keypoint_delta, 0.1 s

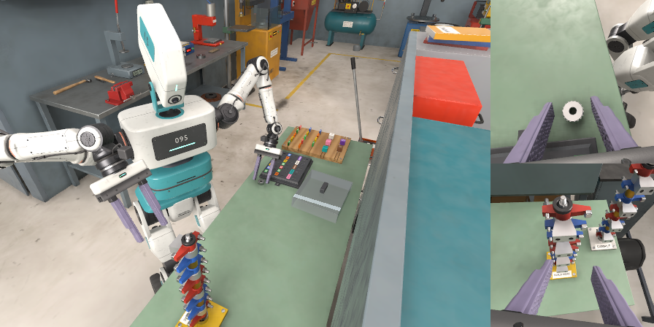R -238 555 498, 44 82 -37, -64 0 -77, 60. L 77 891 1119, -25 81 -53, -90 0 43, 58. Base. Camera 917, 0 58 82, 100 0 0

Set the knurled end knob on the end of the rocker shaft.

R500500500 L500507499535499484463500518 B500500500
